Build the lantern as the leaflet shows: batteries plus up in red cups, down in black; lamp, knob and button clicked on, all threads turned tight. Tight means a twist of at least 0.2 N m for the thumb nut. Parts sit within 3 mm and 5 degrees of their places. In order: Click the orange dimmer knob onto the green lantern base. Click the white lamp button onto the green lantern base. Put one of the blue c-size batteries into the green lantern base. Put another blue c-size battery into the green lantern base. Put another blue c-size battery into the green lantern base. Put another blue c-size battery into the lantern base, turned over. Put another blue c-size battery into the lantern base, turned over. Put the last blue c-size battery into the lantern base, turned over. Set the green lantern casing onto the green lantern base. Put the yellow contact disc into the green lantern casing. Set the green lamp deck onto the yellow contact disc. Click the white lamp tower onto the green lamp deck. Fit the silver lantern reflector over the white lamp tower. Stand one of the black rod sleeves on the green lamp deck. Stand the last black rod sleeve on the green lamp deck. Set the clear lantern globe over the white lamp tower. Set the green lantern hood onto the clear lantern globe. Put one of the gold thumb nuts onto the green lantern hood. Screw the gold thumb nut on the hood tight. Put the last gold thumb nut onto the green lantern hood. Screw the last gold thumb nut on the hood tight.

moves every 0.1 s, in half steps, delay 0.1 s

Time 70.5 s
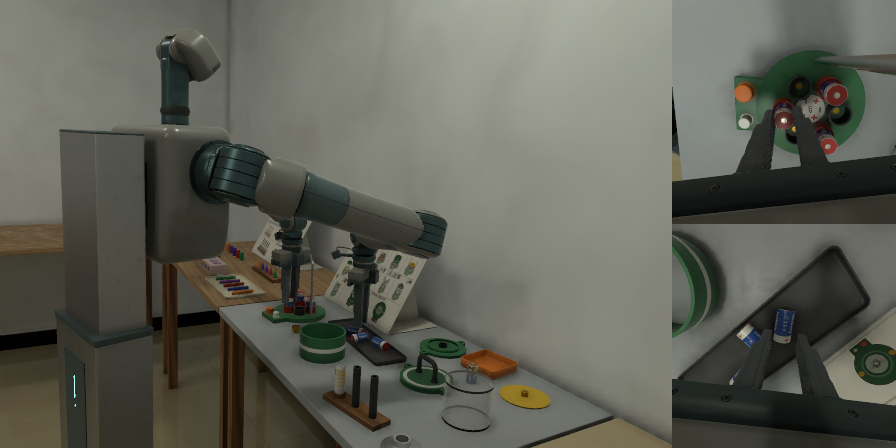C509 R525633628500600500541500591034e551548549 L468631669498600500571501570025e403525706

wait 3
R499502498
R499506498
R499512498
R499512498
R499514498
R500512500
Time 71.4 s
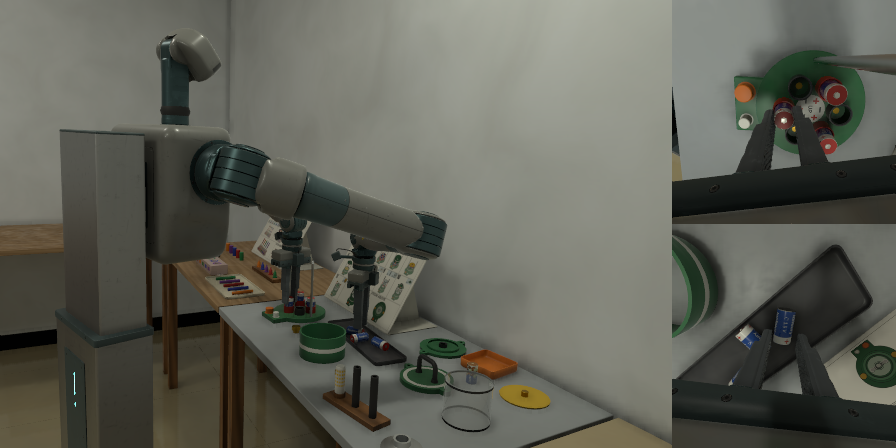C509 R525634628500600500541500591034e551549549 L468631669498600500571501570025e403525706

R499514498
R499512498
R499514498
R499512498
R499512498
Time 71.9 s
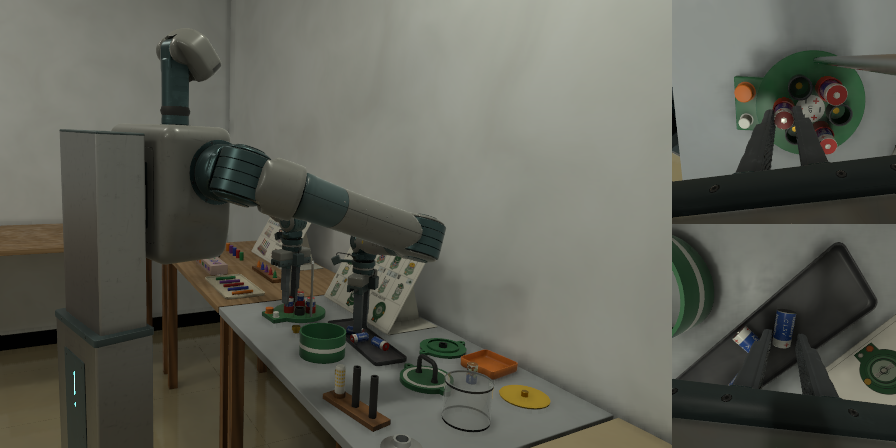C509 R525637628500600500541500591034e550551549 L468631669498600500571501570025e403525706

R499512498
R499512498
R499512498
R500508500
hold
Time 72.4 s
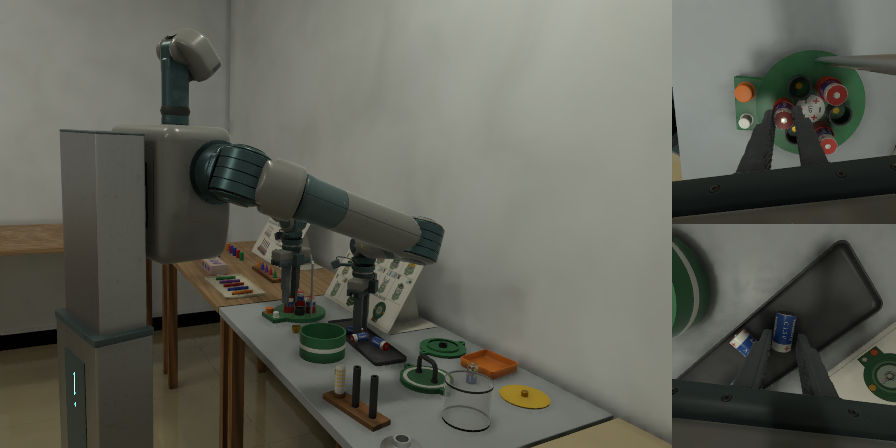C509 R525640628500600500541500591034e549552549 L468631669498600500571501570025e403525706

hold
hold
R499498498500500500466 L499498498500500500510
L499498498500500500507
hold
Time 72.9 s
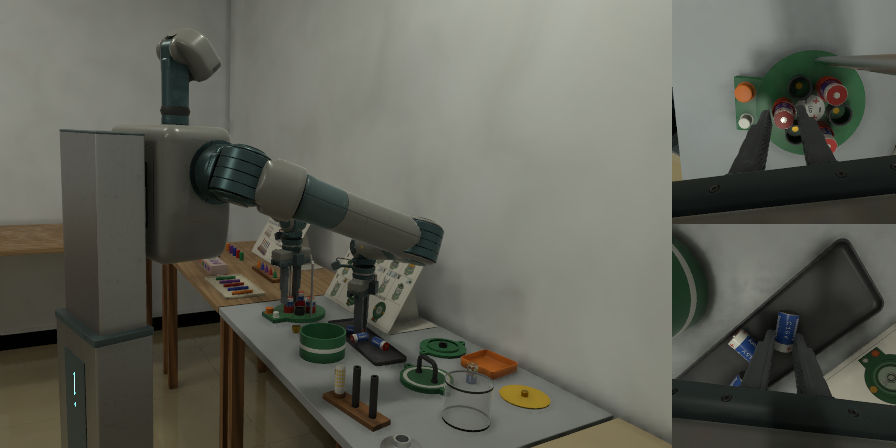C509 R525641628500600500541500591025e549553550 L468631669498600500571501570035e403525706

hold
R499496498 L499496498
R499478498 L499478498
R497456500501502502500 L500454497500500500508
R496432511506506510500 L506432498497502497500
R494416521511512522500 L512420495495504494500
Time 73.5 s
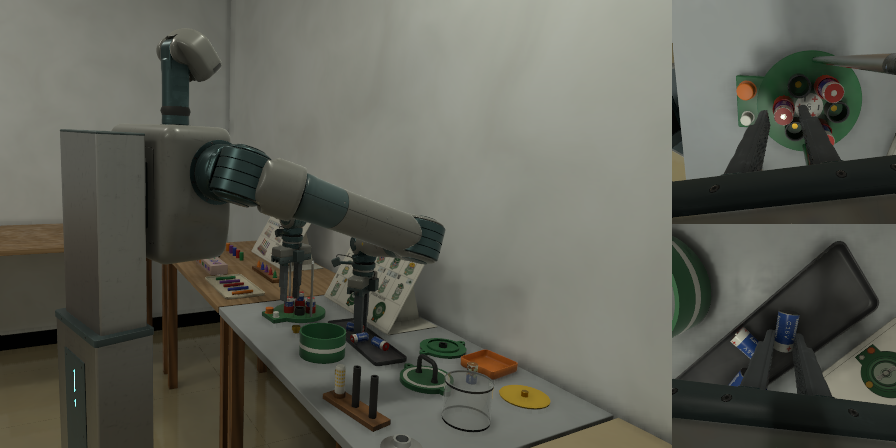C509 R525637629500600500541500591025e550551549 L469627669499600500571501570040e403524707

R494406532516514534500 L526406493491508487500
R493398541520516538500e510488481 L545390490486510481500e470452508
R493390546523518541500e513480470 L559380488482512476500e468452509
R493386549524520540500 L566374487479512473500e471458507
R494386548526520539500 L573374486478514472500e477466504
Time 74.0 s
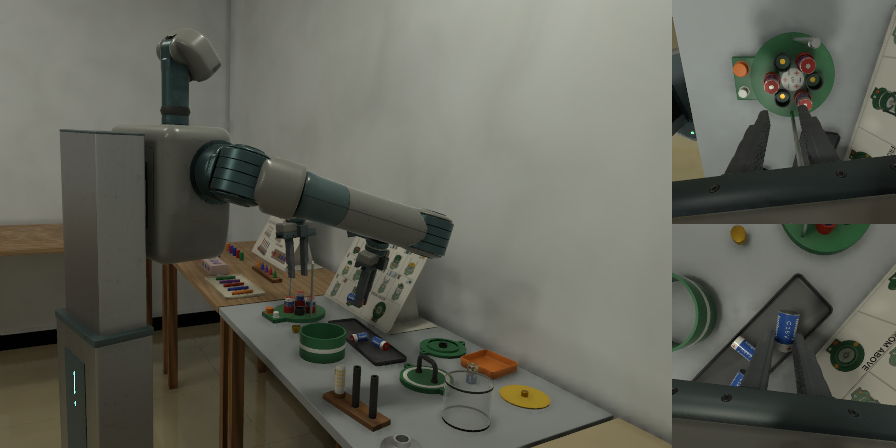C509 R523618636477596513551500586025e553547544 L476606667510599492575498566040e397514708

R494386548527518537500 L577376485478514472500
R495386549527518537500 L586380486476512470500
R497384548527518537500 L592384483476512470500
R497386548529518536500 L597390484476512470500
R497390545530518535500 L602394483478512472500e535502491
